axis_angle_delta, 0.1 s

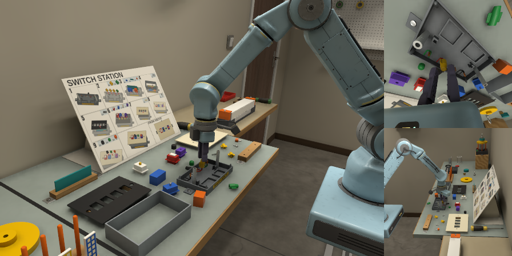R 500 216 60, -6 5 -100, -79 61 8, 19. Camera 125 903 437, 49 -80 -34, -84 -54 5

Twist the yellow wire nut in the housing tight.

position: -0.1 0.2 -0.2; rotation: -0.30 -0.35 -0.88 8.2
